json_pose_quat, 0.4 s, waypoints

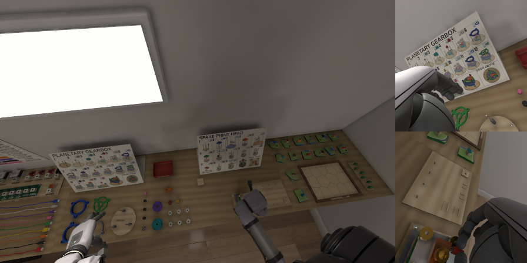R 152 -318 103, 15 24 -96, -56 -78 -28, 0, tips 16 36 108, 21 54 109, 5 45 64, -12 42 57, -28 39 52. L 369 320 271, 0 0 -100, -100 0 0, 96, tips 15 12 123, 26 -105 124, 5 -106 125, -16 -106 122, -40 -102 103. Base. Head -28 58. Camera 221 -32 961, 47 -25 -85, -47 -88 0
{"right": {"position": [0.152, -0.318, 0.103], "rotation": [0.136, -0.942, 0.303, -0.036], "gripper": 0.000, "thumb": [0.016, 0.036, 0.108], "index": [0.021, 0.054, 0.109], "middle": [0.005, 0.045, 0.064], "ring": [-0.012, 0.042, 0.057], "little": [-0.028, 0.039, 0.052]}, "left": {"position": [0.369, 0.320, 0.271], "rotation": [0.000, -0.707, 0.707, 0.000], "gripper": 0.096, "thumb": [0.015, 0.012, 0.123], "index": [0.026, -0.105, 0.124], "middle": [0.005, -0.106, 0.125], "ring": [-0.016, -0.106, 0.122], "little": [-0.040, -0.102, 0.103]}, "base": [0.000, 0.000, 0.000], "head": [-0.488, 1.013]}

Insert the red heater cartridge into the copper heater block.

{"right": {"position": [0.156, -0.319, 0.103], "thumb": [0.017, 0.039, 0.107], "index": [0.021, 0.049, 0.106], "ring": [-0.011, 0.041, 0.058], "little": [-0.027, 0.039, 0.053]}, "left": {"position": [0.369, 0.319, 0.271]}}
